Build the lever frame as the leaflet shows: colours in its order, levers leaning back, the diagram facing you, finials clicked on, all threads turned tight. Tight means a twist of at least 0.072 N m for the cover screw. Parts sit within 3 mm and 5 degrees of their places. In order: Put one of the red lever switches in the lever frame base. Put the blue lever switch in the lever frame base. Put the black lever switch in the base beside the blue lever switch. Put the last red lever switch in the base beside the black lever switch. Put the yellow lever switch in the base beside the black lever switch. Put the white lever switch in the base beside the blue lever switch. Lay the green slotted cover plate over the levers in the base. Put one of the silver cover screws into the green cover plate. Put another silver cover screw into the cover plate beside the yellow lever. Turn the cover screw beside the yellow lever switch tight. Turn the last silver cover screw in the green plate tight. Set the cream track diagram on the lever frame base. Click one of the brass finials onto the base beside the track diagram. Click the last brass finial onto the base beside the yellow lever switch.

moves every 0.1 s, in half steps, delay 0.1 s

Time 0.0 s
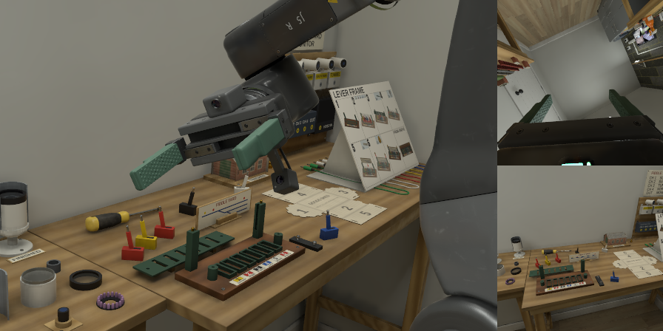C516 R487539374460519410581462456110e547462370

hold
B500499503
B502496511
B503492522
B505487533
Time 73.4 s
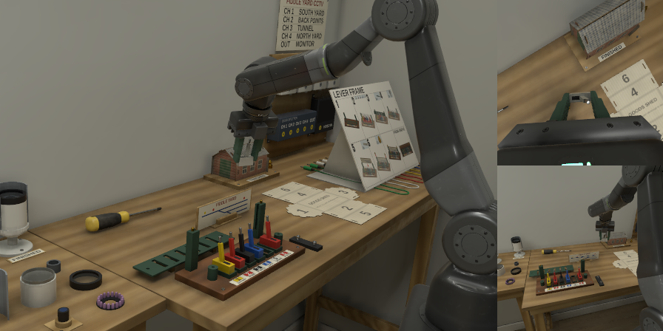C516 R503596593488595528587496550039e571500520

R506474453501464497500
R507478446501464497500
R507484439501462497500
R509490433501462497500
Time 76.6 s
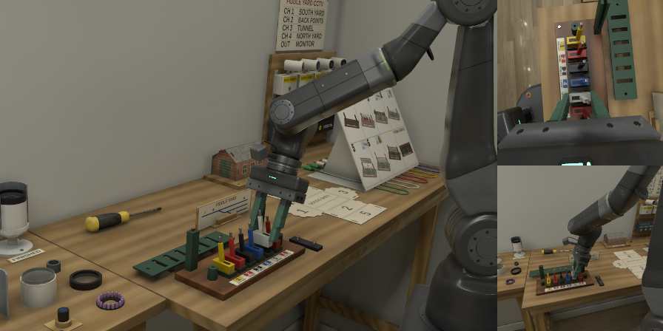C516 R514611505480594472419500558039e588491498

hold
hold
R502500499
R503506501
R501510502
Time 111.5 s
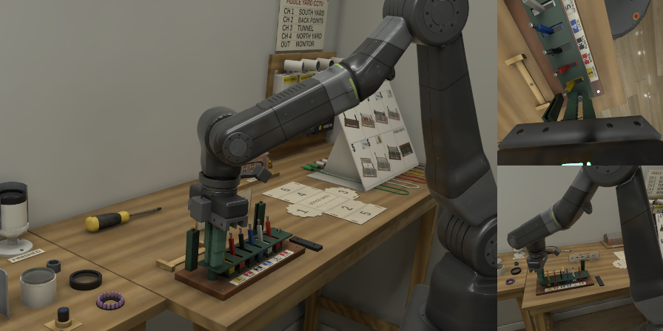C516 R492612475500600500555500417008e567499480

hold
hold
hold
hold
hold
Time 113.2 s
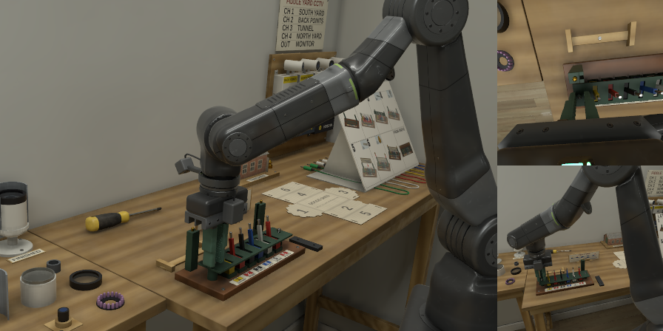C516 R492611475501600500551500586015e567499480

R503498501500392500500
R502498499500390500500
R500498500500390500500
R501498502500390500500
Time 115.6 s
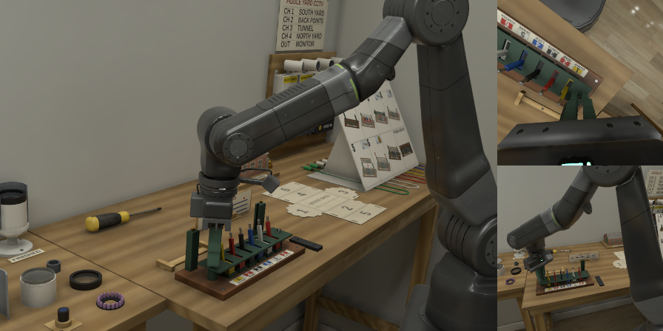C516 R492611475500600500505500400008e567499480

hold
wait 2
R503498501498546501500
R503498501498594501500
R503500501497608499500
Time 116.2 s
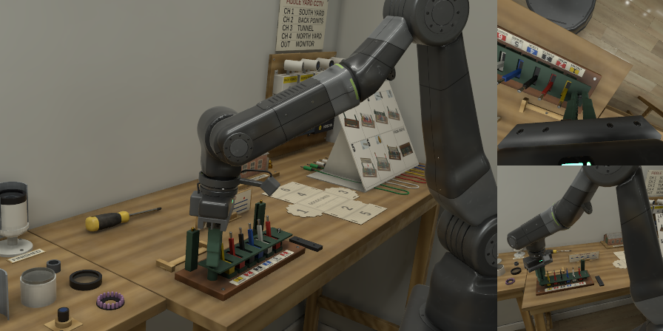C516 R492611475500600500481500402008e567499480

R503500501499608498500
R503500501500610500500
R503498501500610500500
R503498501500608500500
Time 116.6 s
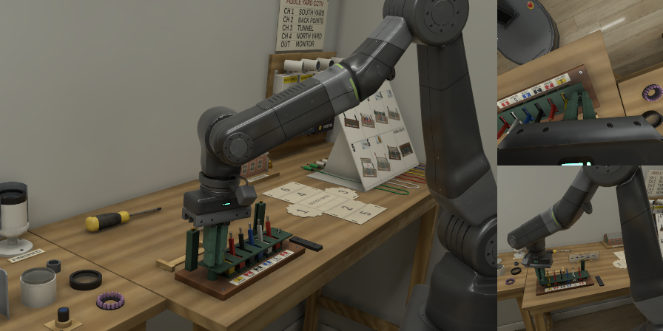C516 R492611475500600500414500448008e567499480

R503500501500608500500
R503500501500608500500
R503498501498610501500
R503498501498610501500
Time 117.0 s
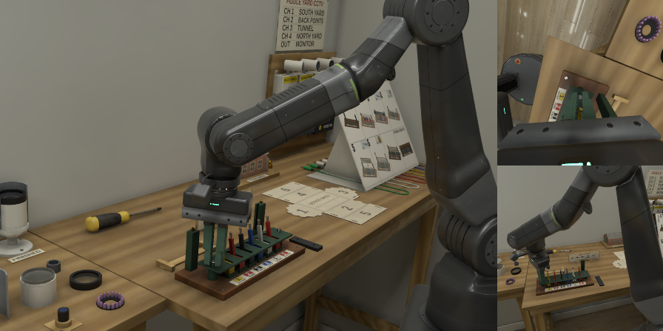C516 R492612475500600500404500528008e567499480

R503500501500610500500
R503498501500608500500
R503498501500608500500
R503498501498610501500
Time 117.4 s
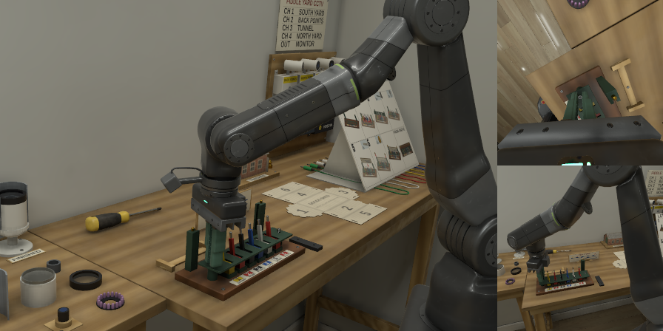C516 R492612475500600501456499590008e567499480

R503500501498610501500
R501498502499608498500
R501498502499608498500
R501498502498610501500
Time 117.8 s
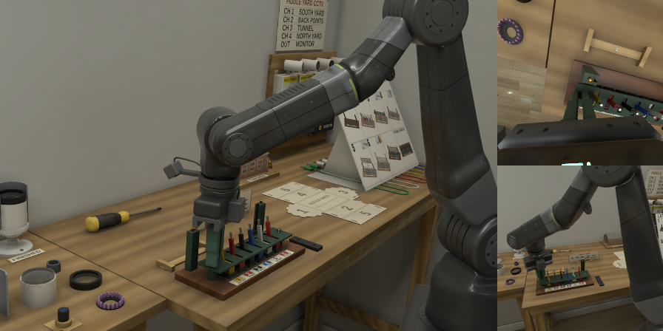C516 R492612475501600500537499593008e567499480

R501500502499610503500
R503498501500610500500
R503498501500608500500
R503498501500608500500
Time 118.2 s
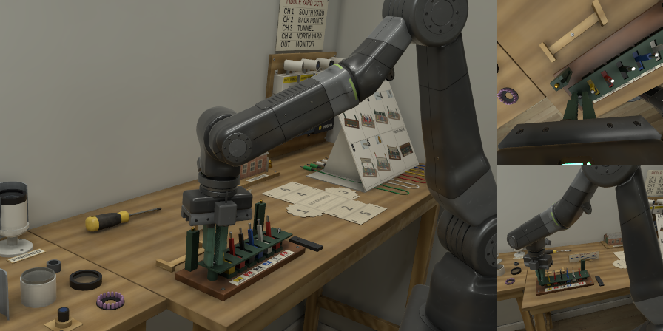C516 R492612475501600500594499534008e567499480

R503500501500610500500
R503500501500610500500
R503500501500608500500
R503500501500608500500
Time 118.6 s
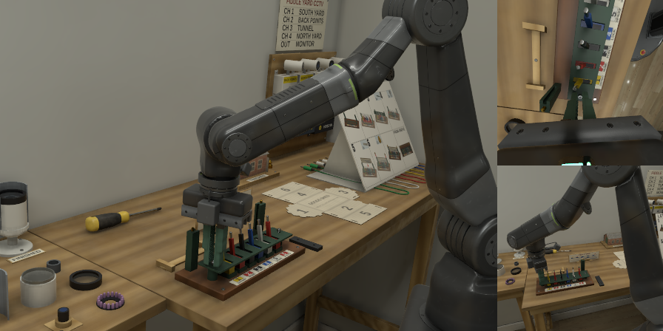C516 R492612475501600500589499454008e567499480

R503500501500602500510
R503498501500564500507
R503498501500522500500
hold
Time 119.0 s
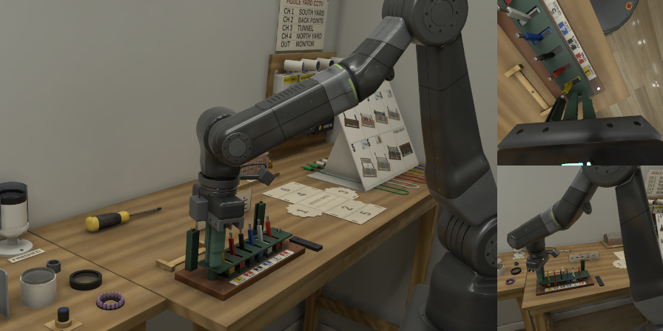C516 R492612475500600500548500412008e567499480

hold
hold
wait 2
R501500502500454500500
R501500502500408500500
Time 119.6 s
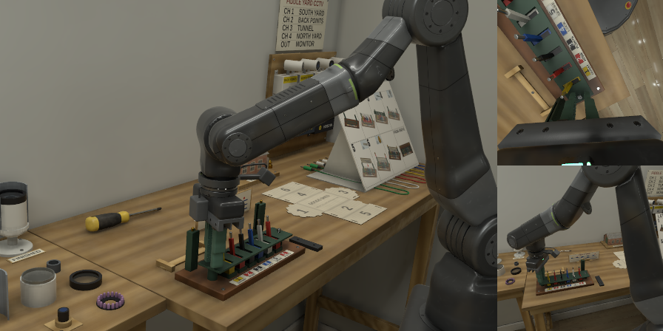C516 R492612475501600500548500412015e567499480

R503498501500392500500
R503498501498390501500
R503498501498390501500
R501498502500392500500
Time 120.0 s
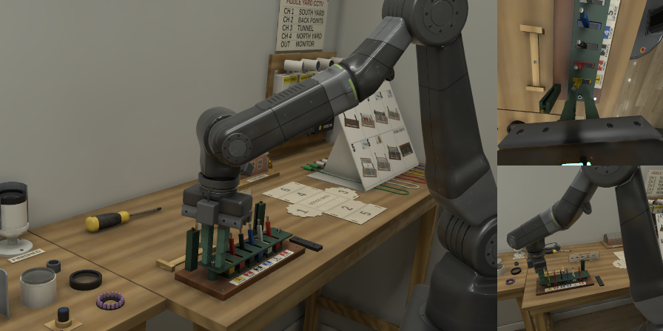C516 R492612475501600500595499469015e567499480

R503498501501392502500
R503500501501390502500
R503498501500390500500
R501498502500392500500
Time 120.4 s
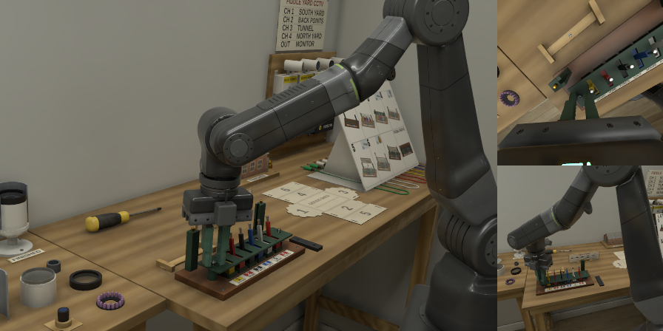C516 R492612475500600500587500550015e567499480

R501498502500392500500
R503500501502390499500
R503500501500390500500
R503498501500390500500
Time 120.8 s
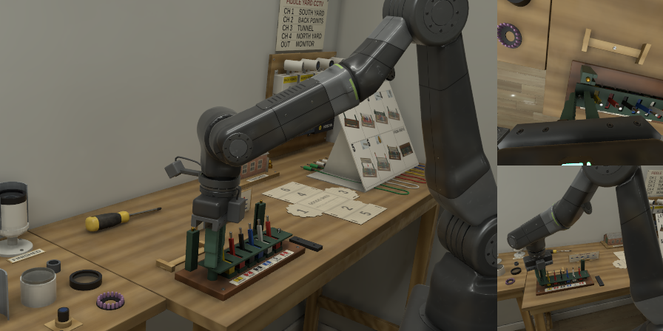C516 R492612475500600500522500598015e567499480

R501498502500392500500
R501498502500392500500
R503498501501390502500
R503498501501390502500
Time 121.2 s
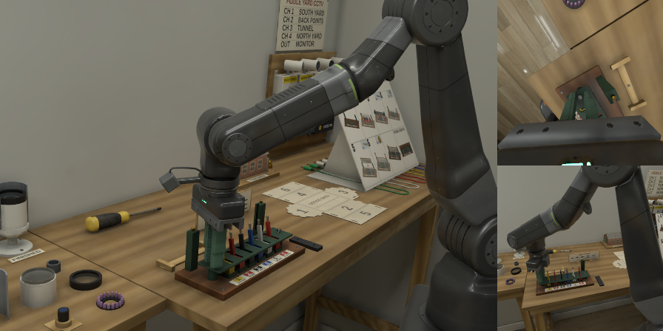C516 R492612475500600500442500582015e567499480

R503498501500392500500
R501498502500392500500
R501500502500390500500
R503500501500390500500
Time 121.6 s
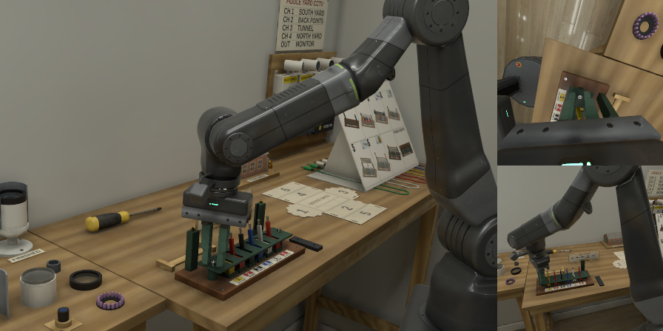C516 R492612475500600500401500512015e567499480

R503498501500390500500
R503498501501392502500
R503498501501392502500
R503498501500390500500
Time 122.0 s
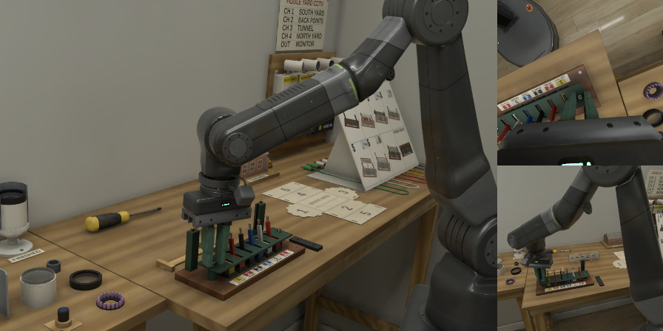C516 R492612475500600500424500435015e567499480

R501498502500390500500
R501500502500398500500
R503498501500438500500
R503498501500478500500
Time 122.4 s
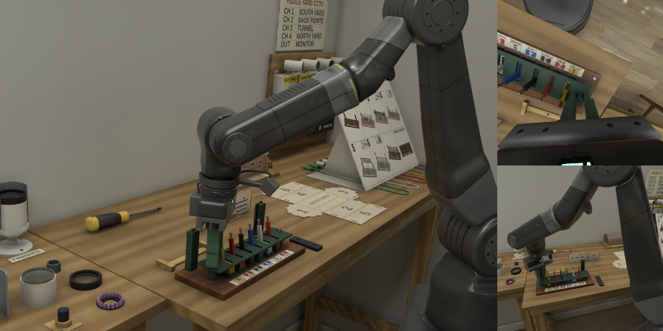C516 R492612475500600500496500400015e567499480

hold
R500500500500500500485
hold
R503498501
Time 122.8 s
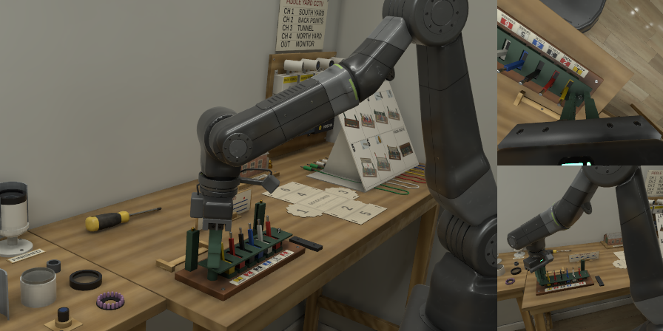C516 R492612475500600500506500400015e567499480

hold
hold
hold
hold
hold
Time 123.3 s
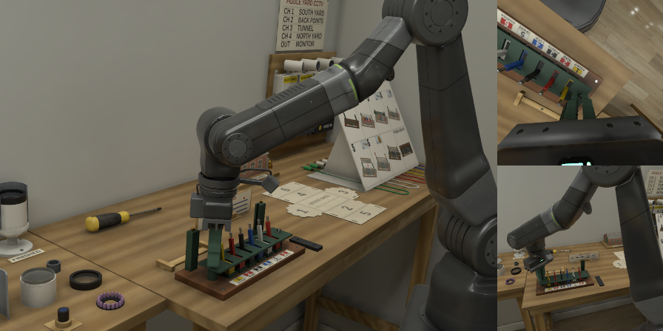C516 R492612475500600500506500400008e567499480

R503498501498548501500
R503498501498594501500
R503498501500608500500
R503498501500608500500
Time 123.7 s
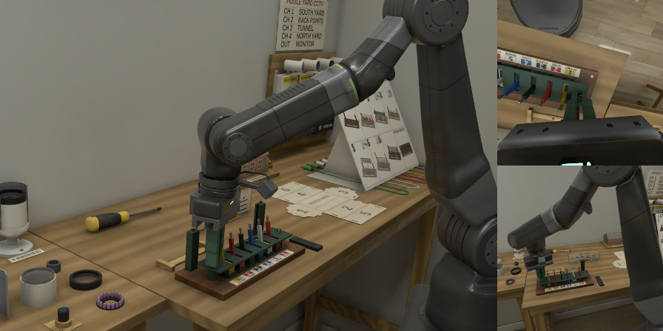C516 R492612475500600500461500408008e567499480

R503498501500608500500
R503498501500610500500
R503498501500610500500
R503498501500608500500
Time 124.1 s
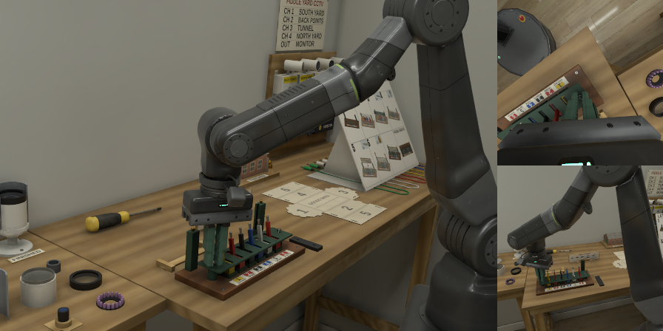C516 R492612475500600500406500467008e567499480

R503498501500608500500
R503498501498610501500
R503498501498610501500
R503498501500610500500
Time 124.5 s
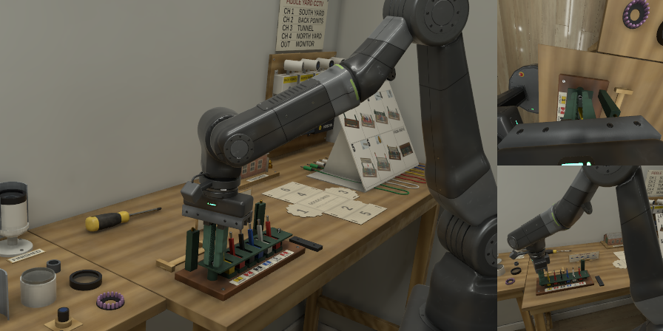C516 R492612475499600500412499548008e567499480

R503498501500608500500
R503498501500608500500
R503498501498610501500
R503498501498610501500
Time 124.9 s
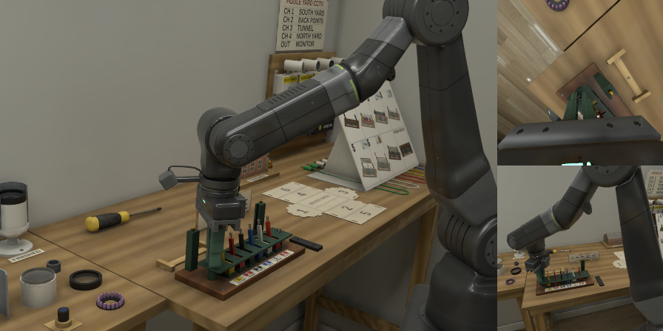C516 R492612475500600501476499597008e567499480

R503498501497610499500
R503498501499608498500
R503498501500608500500
R503498501500610500500
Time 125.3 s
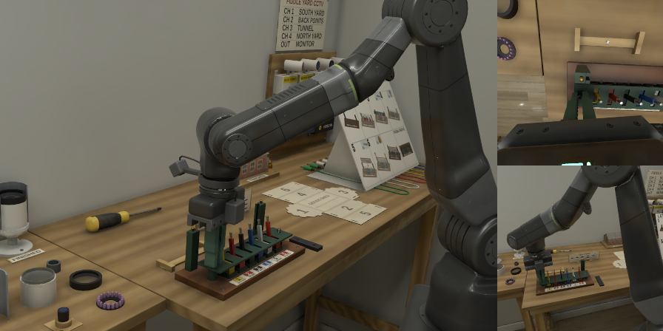C516 R492612475501600500556499583008e567499480

R503498501498610501500
R503498501498610501500
R503498501500608500500
R503498501500608500500
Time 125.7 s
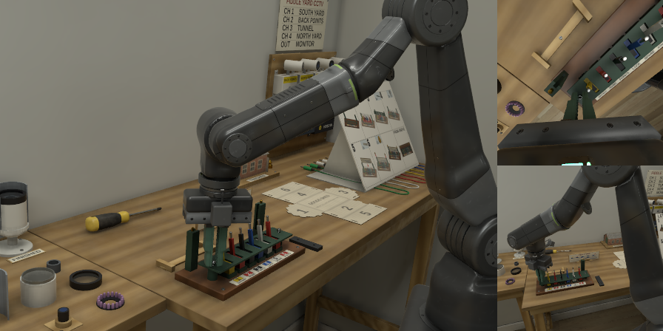C516 R492612475500600500599500514008e567499480

R503498501500610500500
R503498501500610500500
R503498501500608500500
R503498501500602500510
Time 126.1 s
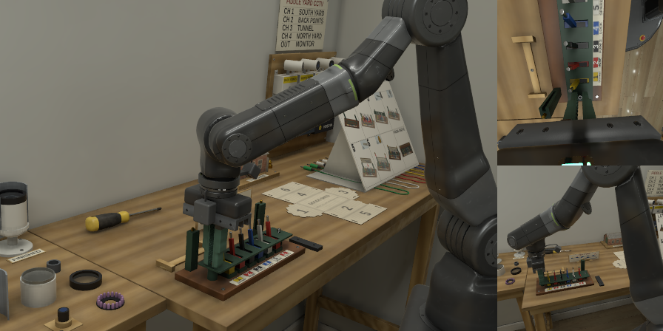C516 R492612475500600500577500436008e567499480

R503498501500564500507
hold
hold
hold
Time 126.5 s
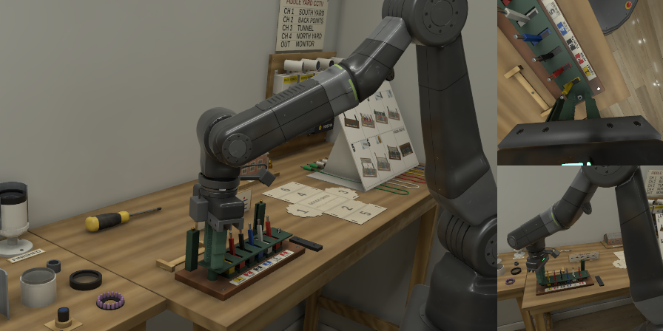C516 R492612475501600500547500412016e567499480

hold
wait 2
R501498502498454501500
R501498502500408500500
R503498501501394502500
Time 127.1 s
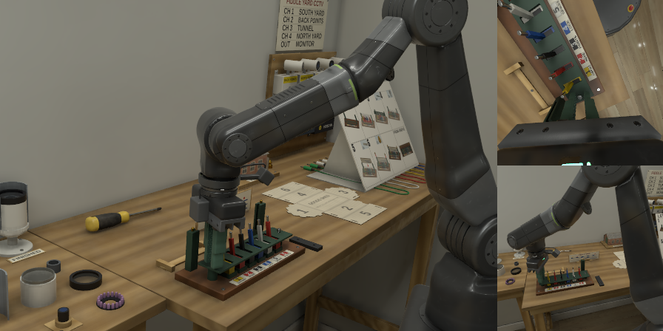C516 R492612475500600500560499420015e567499480

R503498501500392500500
R503498501500390500500
R501500502500390500500
R503498501500390500500
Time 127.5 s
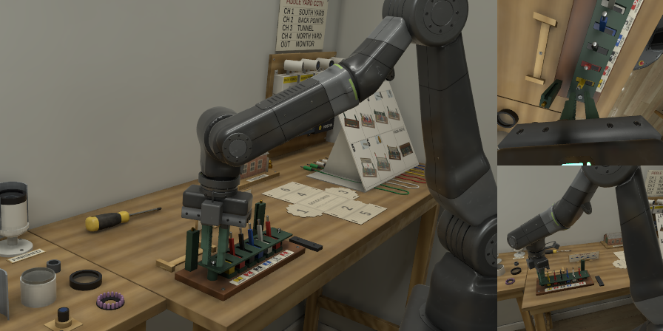C516 R492612475500600500599500489015e567499480

R503498501500392500500
R503498501500392500500
R501498502500390500500
R501498502500390500500
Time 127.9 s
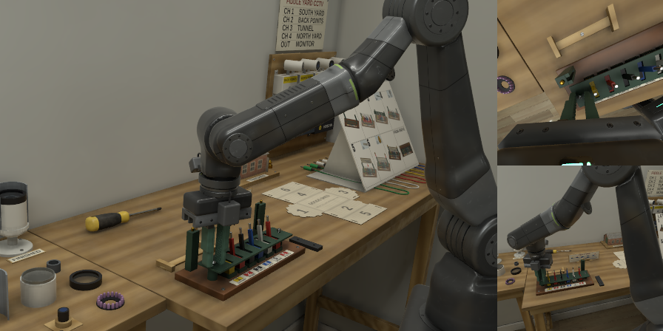C516 R492612475500600500575500566015e567499480

R503500501500392500500
R503500501500392500500
R503498501500390500500
R501498502500390500500
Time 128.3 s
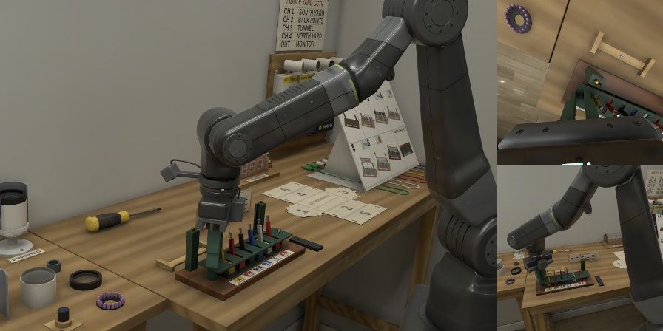C516 R492612475500600500501500600015e567499480

R501498502501390502500
R503498501501392502500
R503498501500392500500
R503500501500390500500
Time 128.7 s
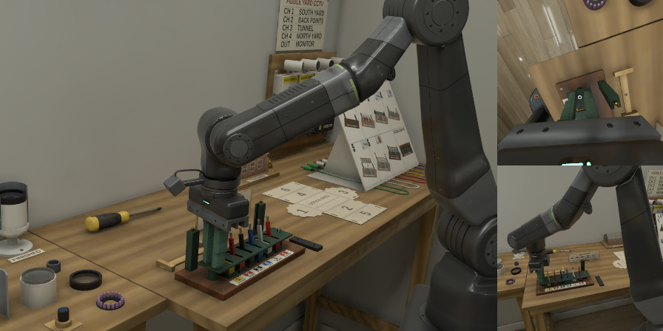C516 R492612475500600500427500568015e567499480

R501500502500390500500
R503498501500390500500
R503498501500392500500
R503498501501392502500
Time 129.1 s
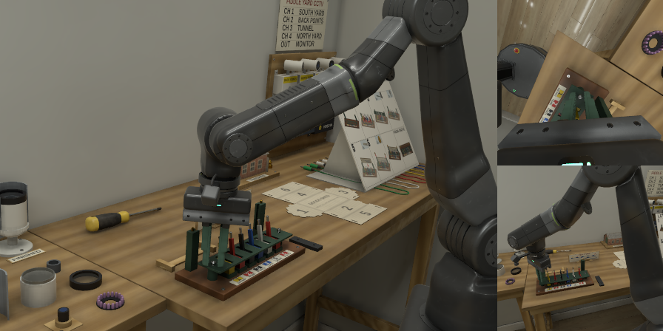C516 R492612475500600500400500491015e567499480

R500498500501390502500
R502498499500390500500
R503498501500392500500
R501498502500392500500
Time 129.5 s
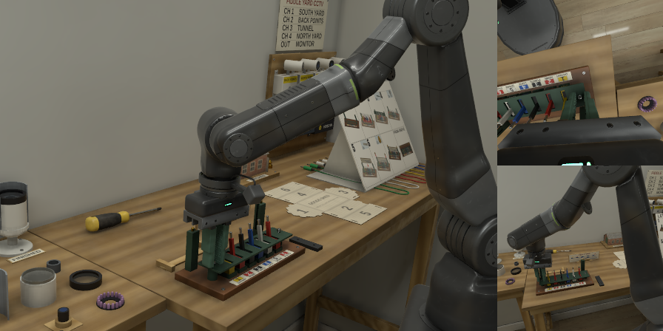C516 R492612475500600500440500420015e567499480

R501498502500398500500
R503500501500436500500
hold
hold
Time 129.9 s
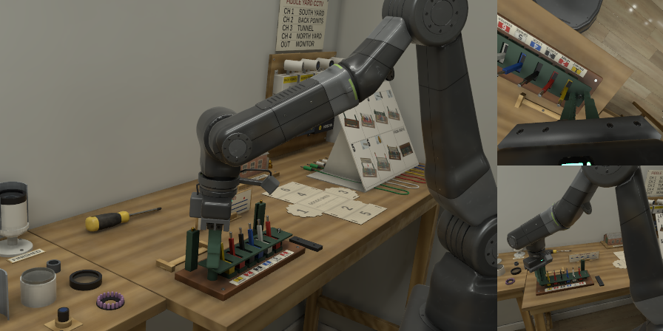C516 R492612475500600500504500400015e567499480

R501498502500500500485
hold
hold
hold
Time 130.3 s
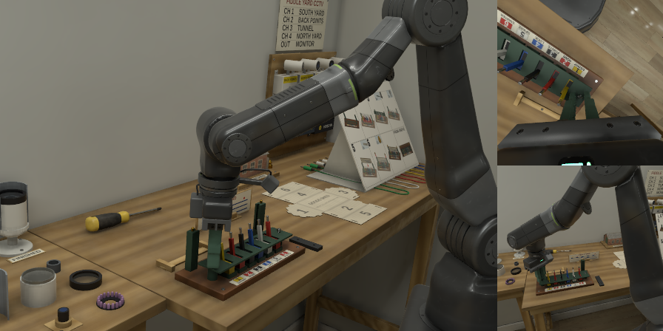C516 R492612475500600500505500400014e567499480

hold
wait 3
R503498501500546500500
R503498501501592502500
R503498501501608502500
